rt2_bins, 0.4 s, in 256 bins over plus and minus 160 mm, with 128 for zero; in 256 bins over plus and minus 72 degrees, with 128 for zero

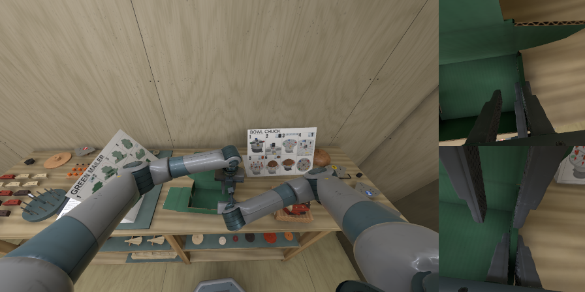R 513 -113 31, 63 -12 -77, -18 -98 0, 9. L 530 -94 100, 0 0 -100, -18 -98 0, 34. Base. Camera 139 -11 773, 74 -7 -67, -10 -99 0

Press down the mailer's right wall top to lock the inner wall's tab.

0 128 128 127 128 128 128 238 127 128 110 128 128 128 186 128 128 128
